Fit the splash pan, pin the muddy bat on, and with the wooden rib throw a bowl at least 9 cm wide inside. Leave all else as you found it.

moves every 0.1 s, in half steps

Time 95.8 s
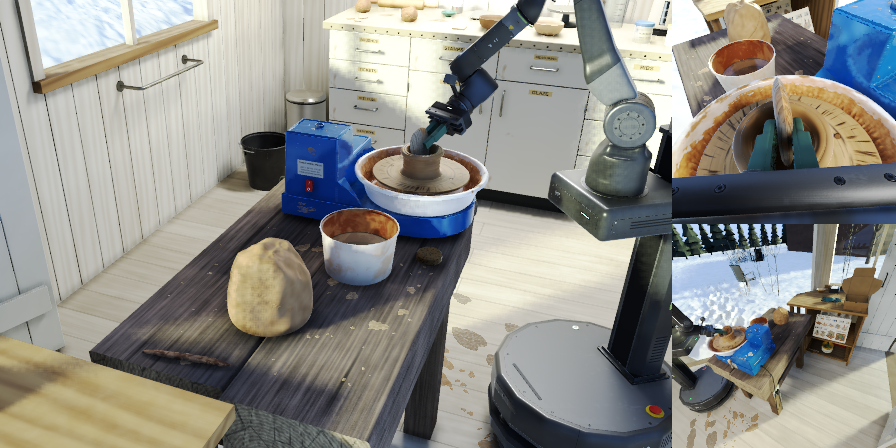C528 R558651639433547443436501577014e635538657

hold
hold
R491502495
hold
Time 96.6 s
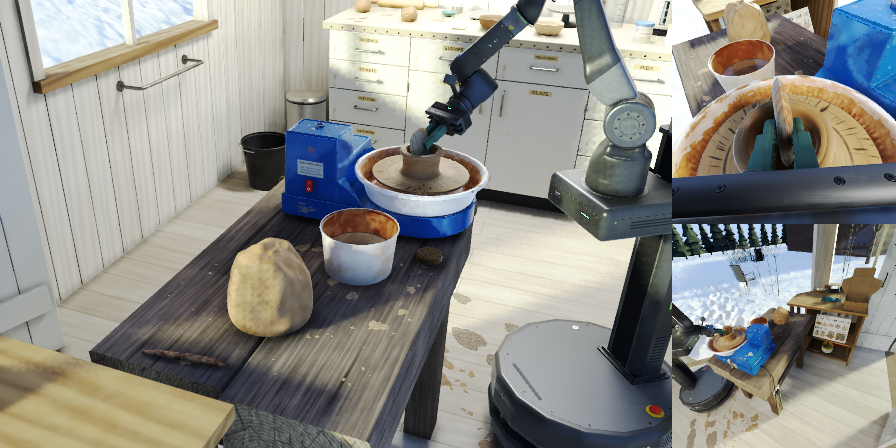C528 R558651638433547443436501577014e634538657

R491502495
hold
hold
hold
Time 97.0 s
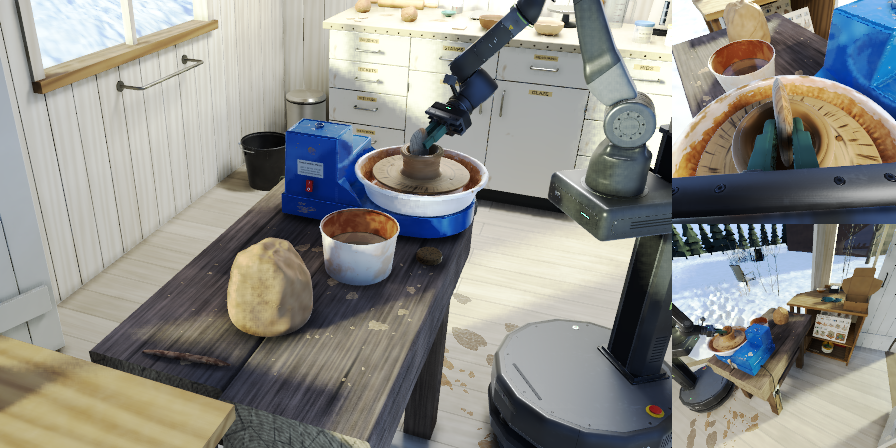C528 R558652638433547443436501577014e634538657

R491502495
hold
hold
hold
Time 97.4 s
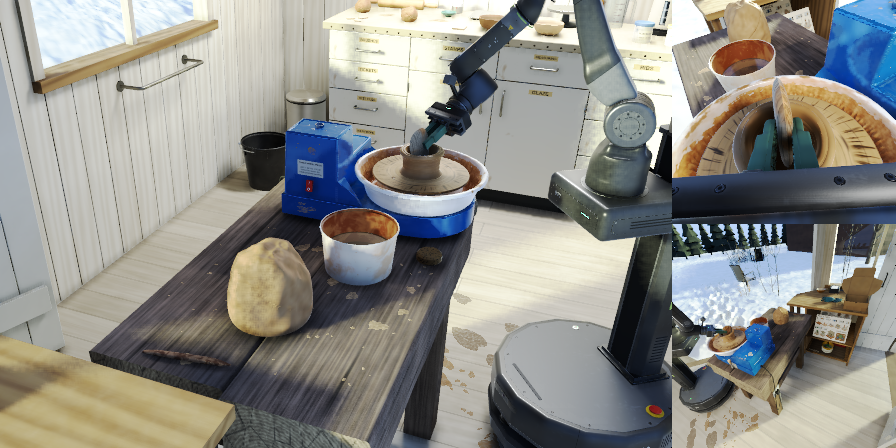C528 R558652638433547443436501577014e634538657

hold
hold
R491502495
hold
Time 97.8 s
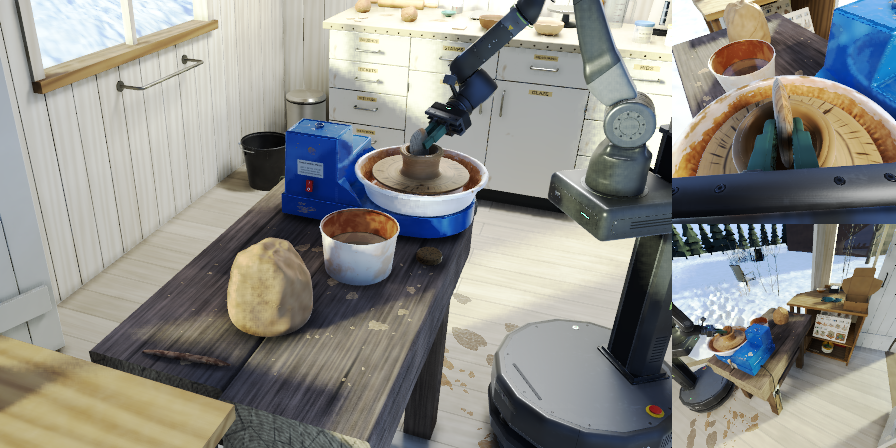C528 R557652638433547443436501577014e634538657

hold
hold
hold
R491502495
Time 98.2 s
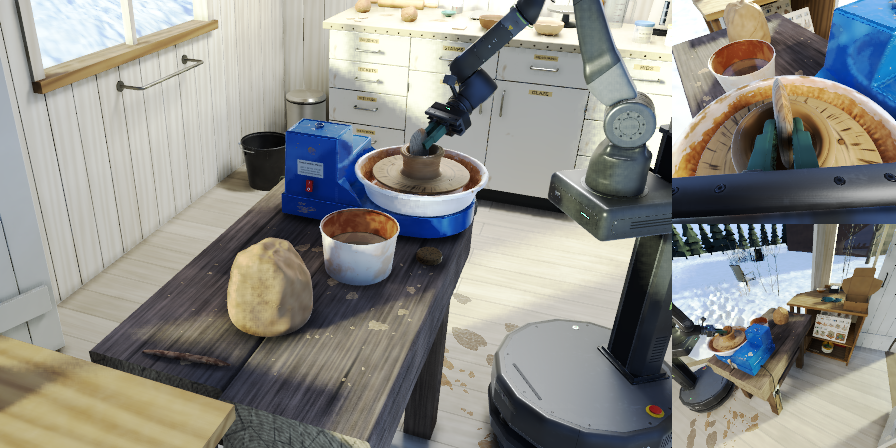C528 R557652638433547443436501577014e634538657

hold
hold
hold
hold
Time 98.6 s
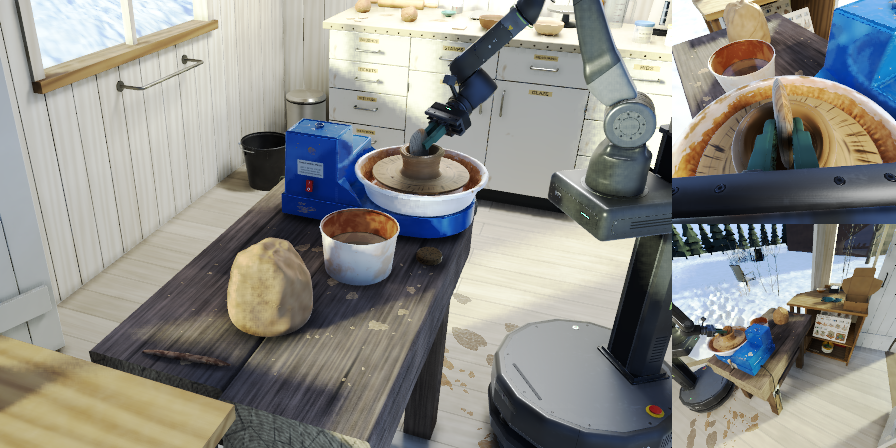C528 R557652638433547443436501577014e634538657

hold
R491502495
hold
hold
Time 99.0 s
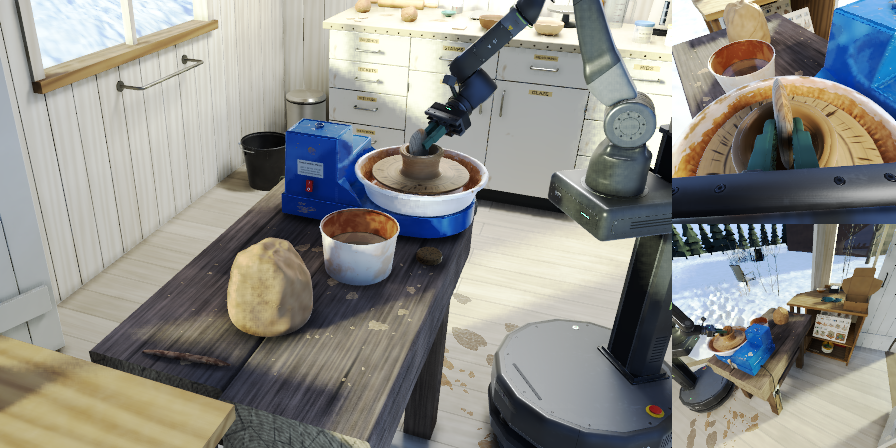C528 R557652638433547443436501577014e634538657

hold
hold
hold
R491502495
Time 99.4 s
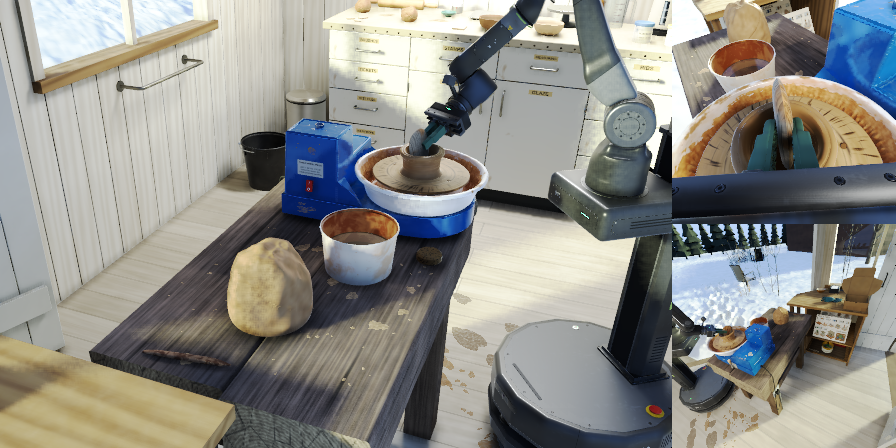C528 R557652638433547443436501577014e634538657

hold
hold
R490504497
hold
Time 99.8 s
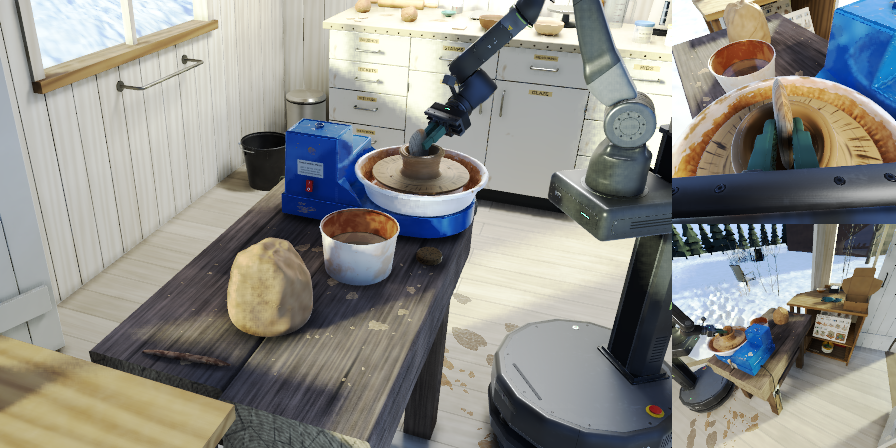C528 R557652638433547443436501577014e634538657

hold
R491502495
hold
hold
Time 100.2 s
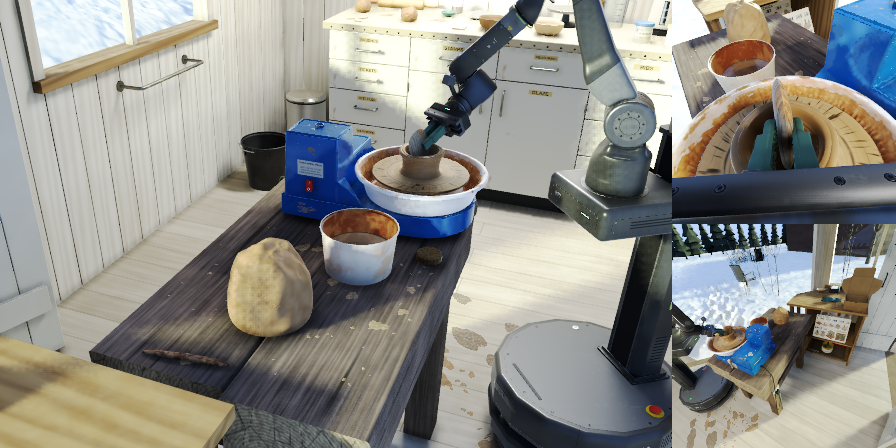C528 R557652638433547443436501577014e634538657

hold
hold
hold
hold
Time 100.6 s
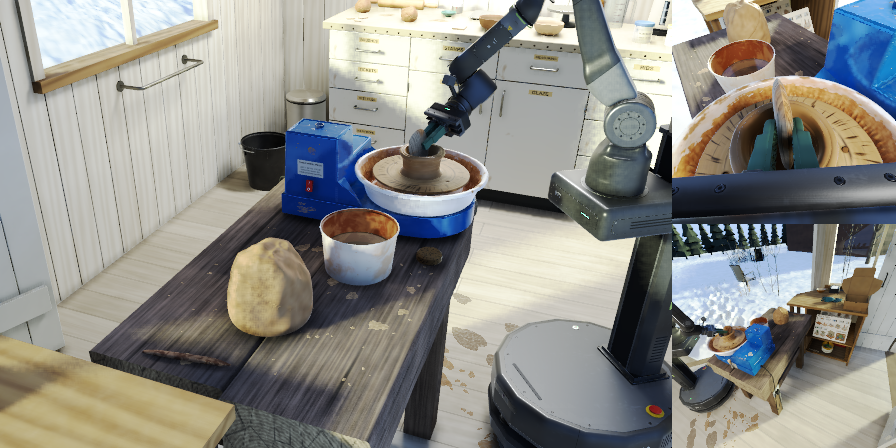C528 R557652638433547443436501577014e634538657

hold
hold
R491502495
hold
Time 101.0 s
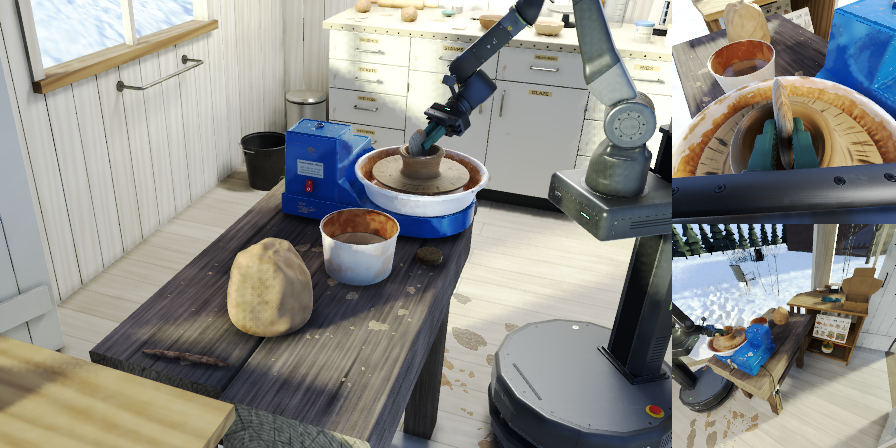C528 R557652638433547443436501577014e634538657

hold
hold
hold
R491504495
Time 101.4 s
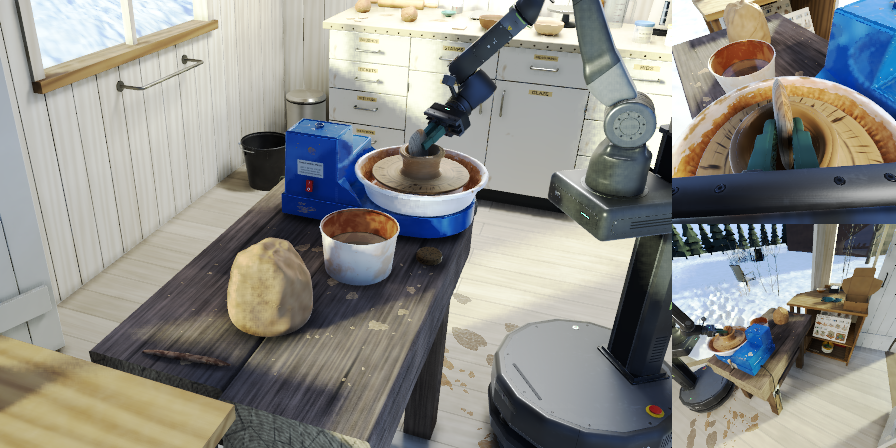C528 R557652638433547443436501577014e634538657

hold
hold
hold
hold
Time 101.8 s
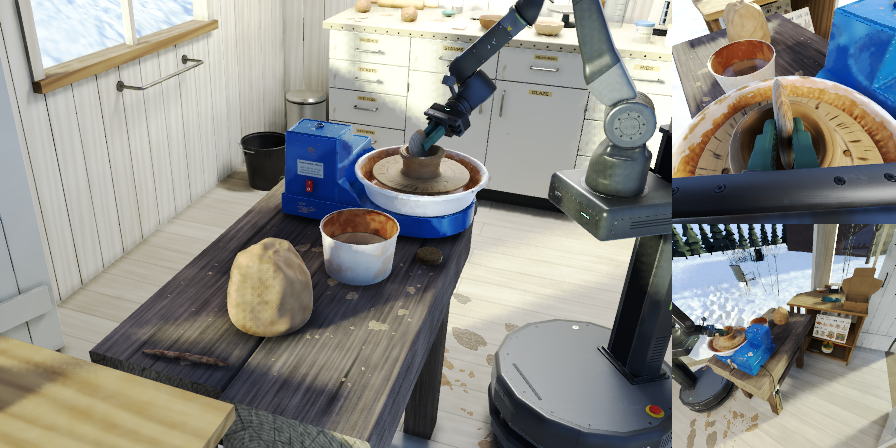C528 R557652637433547443436501577014e633538657

hold
hold
R491502495
hold
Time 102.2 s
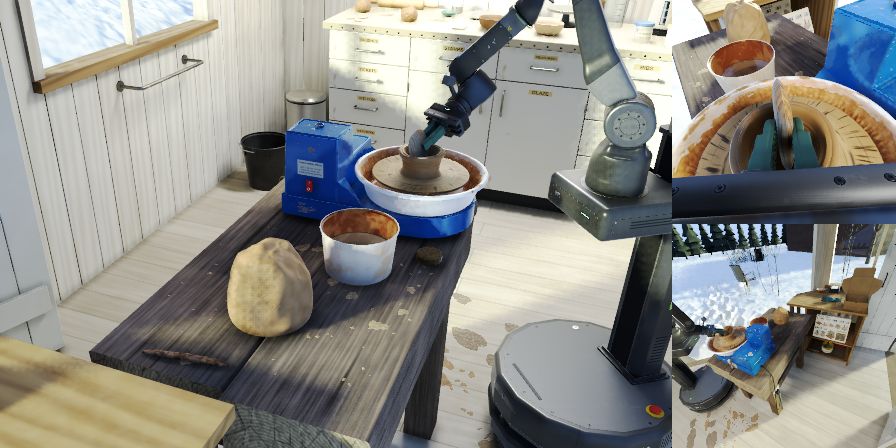C528 R557652637433547443436501577014e633538657

R491504495
hold
hold
R489502494
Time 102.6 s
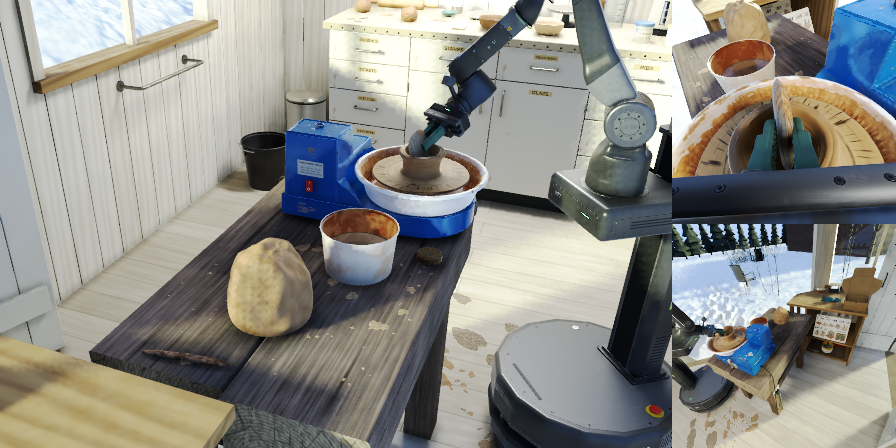C528 R557652637433547443436501577014e633539657

hold
hold
hold
hold
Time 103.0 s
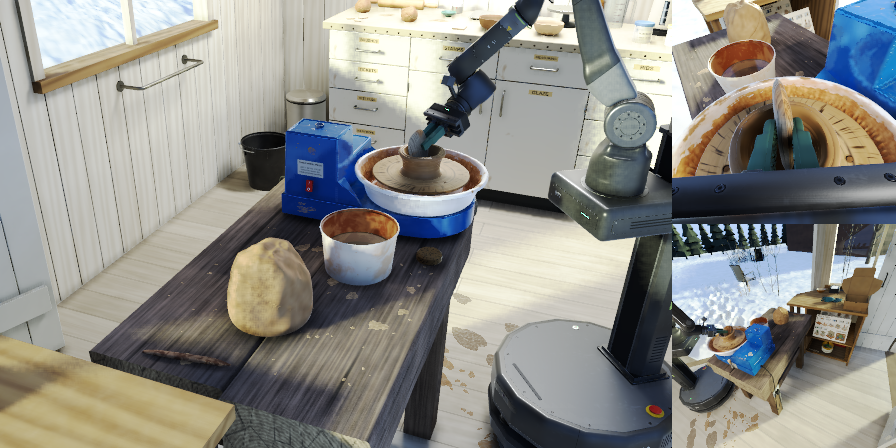C528 R556652637433547443436501577014e633539657

hold
hold
R491504495
hold
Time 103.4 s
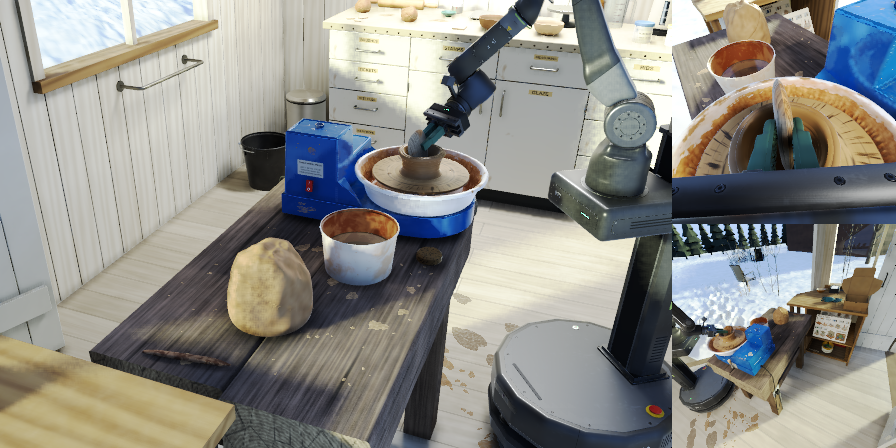C528 R556652637433547443436501577014e633539657

hold
hold
hold
R489502494
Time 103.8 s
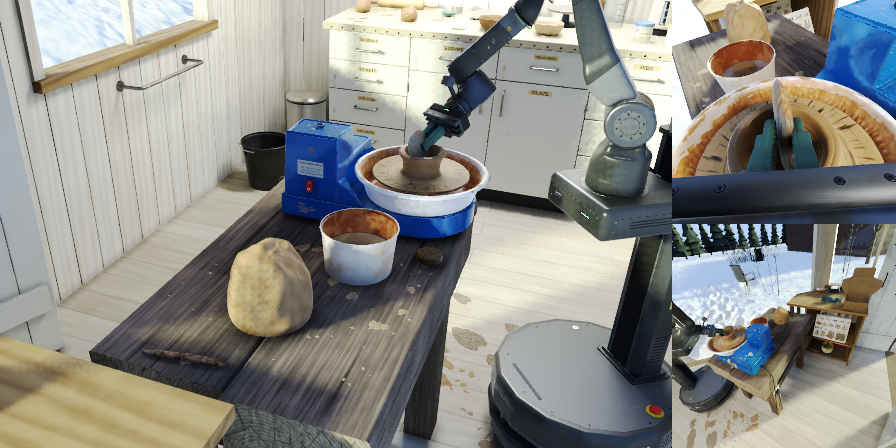C528 R556652637432547443436501577014e633539657

hold
hold
R490504497
hold
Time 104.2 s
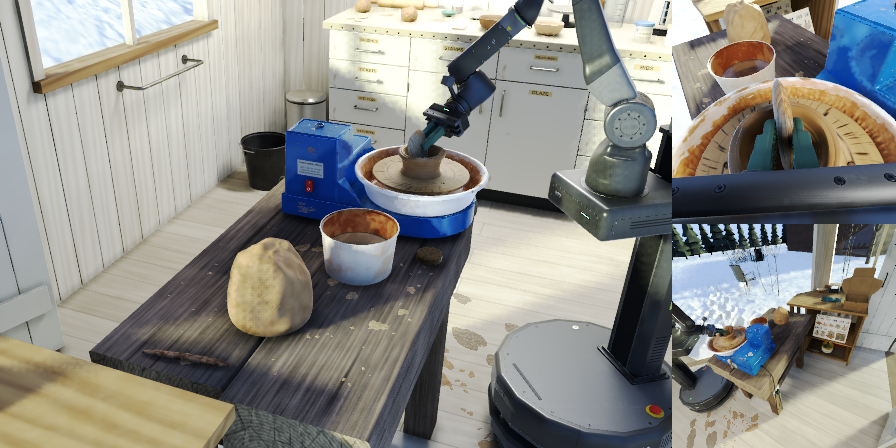C528 R556652637433547443436501577014e633539657

hold
R491504495
hold
hold
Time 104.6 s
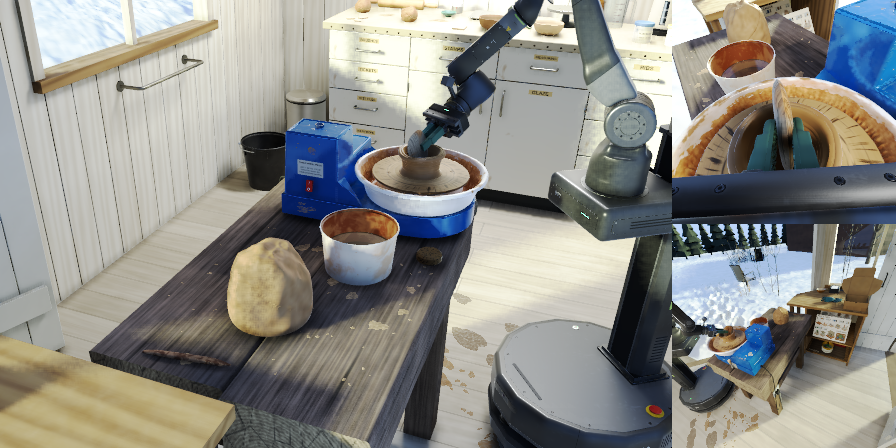C528 R556652637433547443436501577014e633539657

hold
hold
R489504494
hold
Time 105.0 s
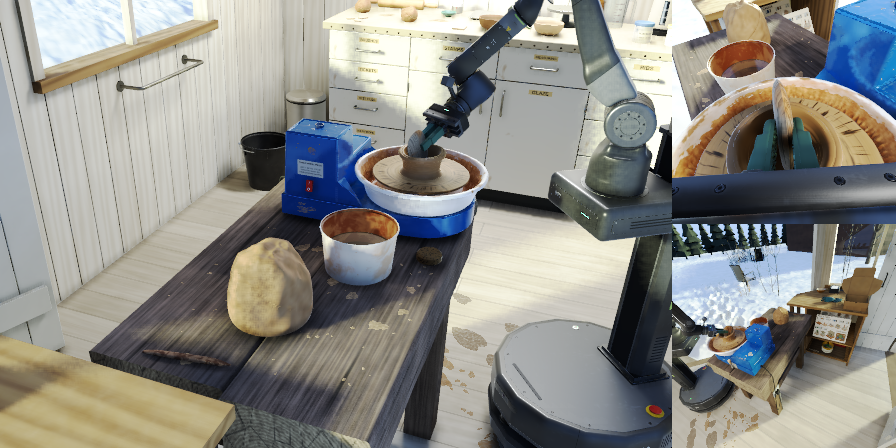C528 R556652637433547443436501577014e633539657

hold
hold
hold
hold
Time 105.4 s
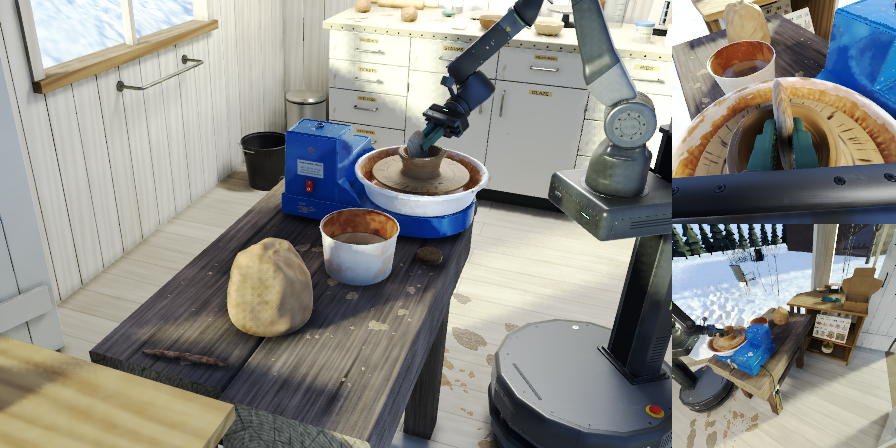C528 R556652637433547443436501577014e633539657

hold
hold
hold
hold
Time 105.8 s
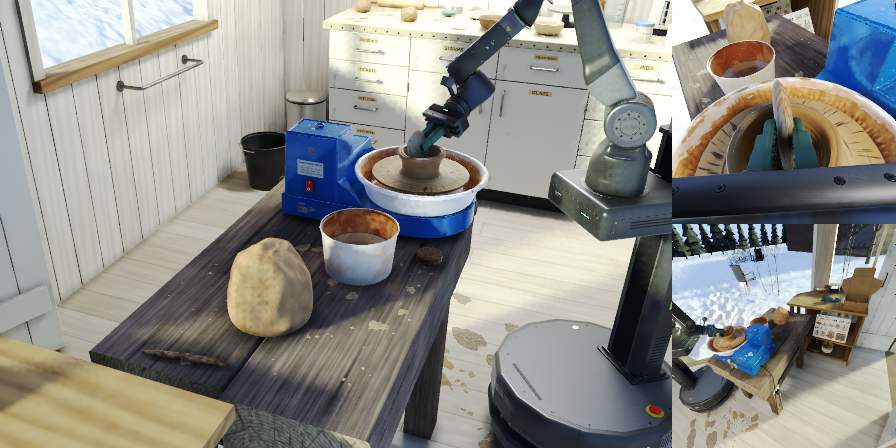C528 R556652637433547443436501577014e633539657

hold
hold
hold
R491502495
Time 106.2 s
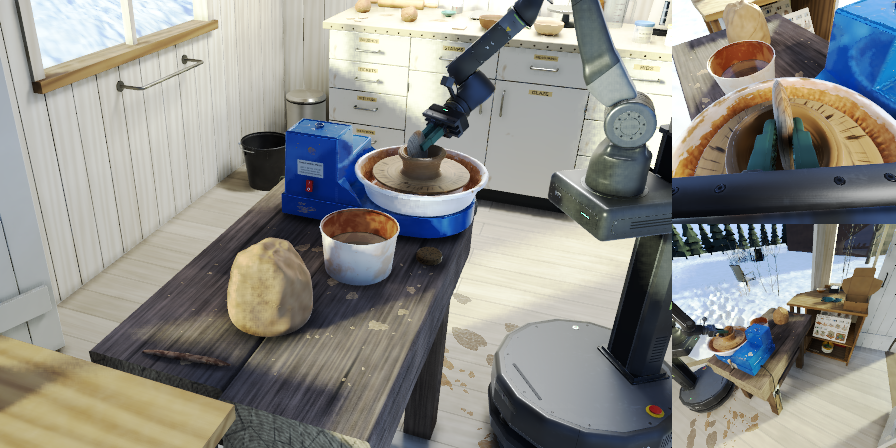C528 R556652637433547443436501577014e633539657

hold
R491504495
hold
hold
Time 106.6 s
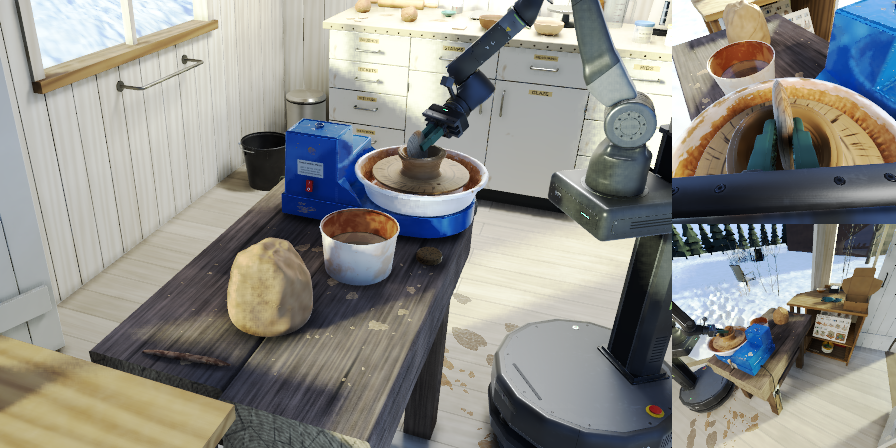C528 R556652637433547443436501577014e633539657

hold
hold
hold
hold
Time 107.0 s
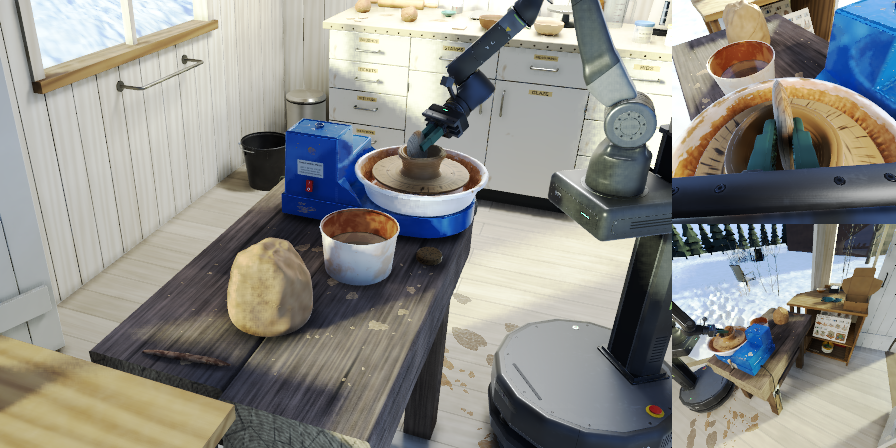C528 R556652637432547443436501577014e633539657

hold
R491504495
hold
hold
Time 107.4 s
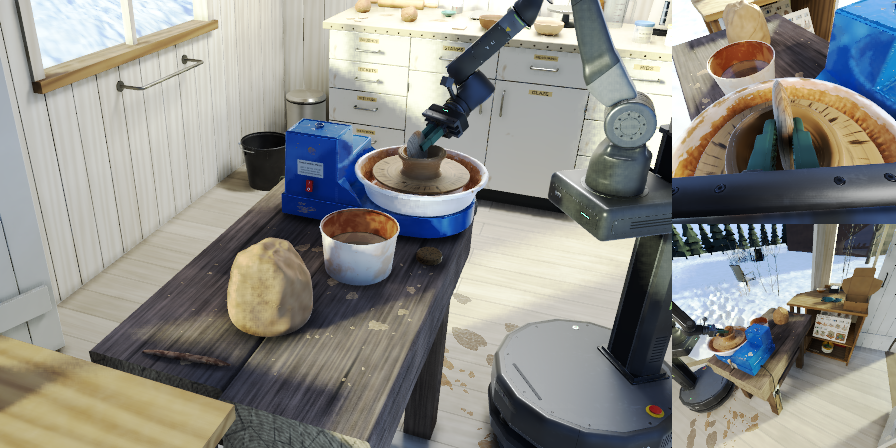C528 R556652637432547443436501577014e633539657

hold
hold
hold
hold
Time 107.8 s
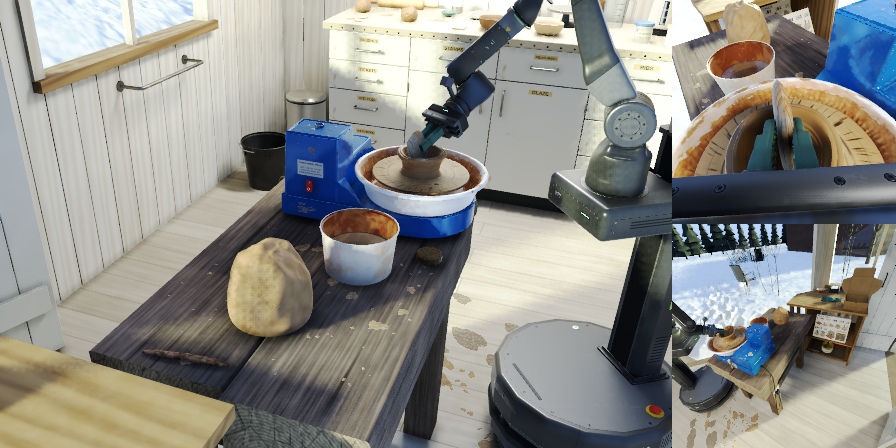C528 R555652637433547443436501577014e632539657

hold
R491504495
hold
hold
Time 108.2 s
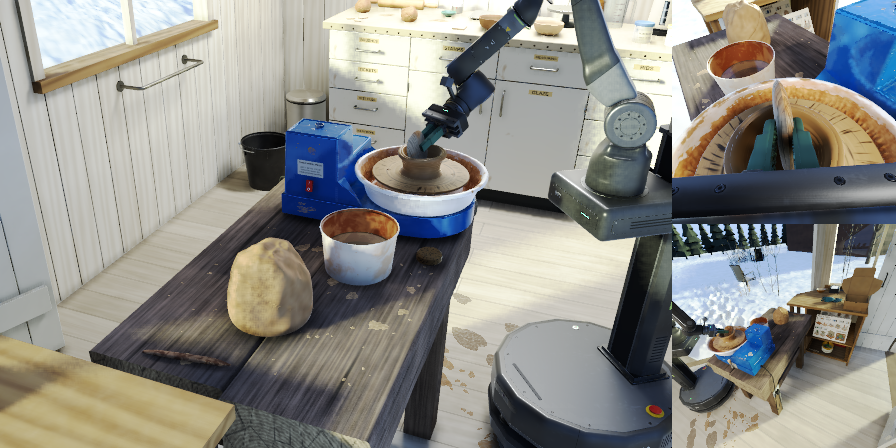C528 R555652636432547443436501577014e632539657

hold
hold
hold
R491504495
